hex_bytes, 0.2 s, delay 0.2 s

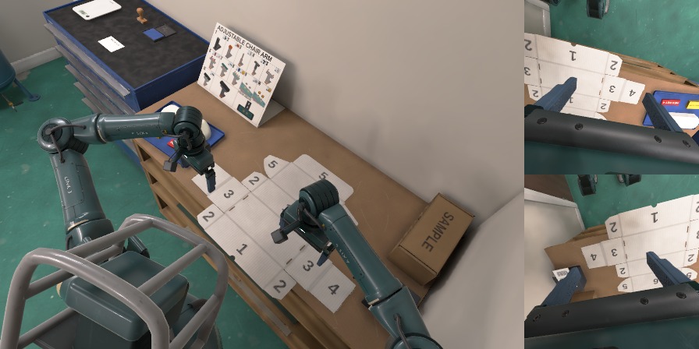R 137 729 333, 0 100 0, -72 0 70, 110. L -143 751 546, 0 100 0, -72 0 70, 110. Base. Camera 1845, 4 80 59, 100 -5 0

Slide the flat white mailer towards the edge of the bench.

80080080080080080000080080080080080080000082E9267FF
